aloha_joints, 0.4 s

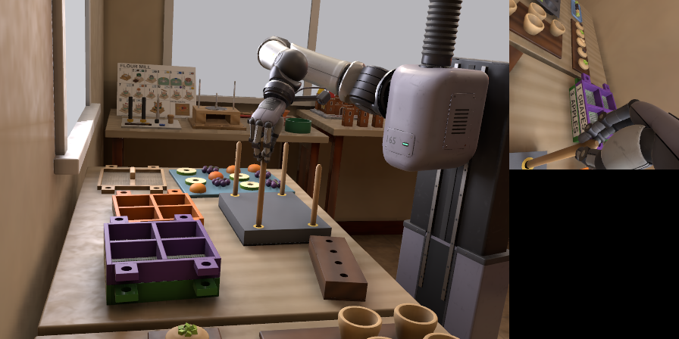R joints 116 60 74 134 -105 -57 46, 419 -56 184, 5 0 -100, 82 57 4, 3, tips 13 32 104, 20 46 105, 5 49 105, -8 36 47. Torso joints 792. Base. Camera 933 831 420, -47 -85 -25, -88 47 7
[2.030, 1.051, 1.289, 2.344, -1.827, -1.000, 0.803, 0.04, 0.013, 0.032, 0.104, 0.020, 0.046, 0.105, 0.005, 0.049, 0.105, -0.008, 0.036, 0.047, 0.792, 0.000, 0.000, 0.000]

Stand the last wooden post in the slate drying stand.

[2.007, 1.051, 1.266, 2.352, -1.875, -0.981, 0.823, 0.00, 0.015, 0.041, 0.101, 0.019, 0.041, 0.103, 0.004, 0.043, 0.102, -0.008, 0.036, 0.047, 0.792, 0.000, 0.000, 0.000]
